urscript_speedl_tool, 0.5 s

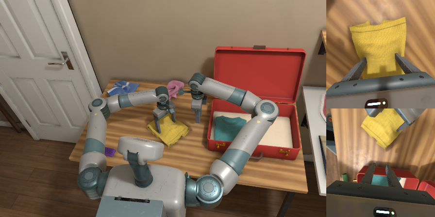R 65 1139 1009, 0 100 0, 25 0 97, 40. L -125 1268 1079, -1 100 -1, -75 -1 -66, 108. Base. Camera 2050, -8 72 69, 99 11 0

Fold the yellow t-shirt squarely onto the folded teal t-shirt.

speedl(in_tool([0.000, 0.000, 0.000, 0.00, 0.00, 0.00]), a=5) # right
rq_move(176) # right
speedl(in_tool([0.014, 0.011, 0.000, 0.00, 0.00, 0.64]), a=5) # left
rq_move(40) # left
set_base([0.000, 0.000, 0.000])
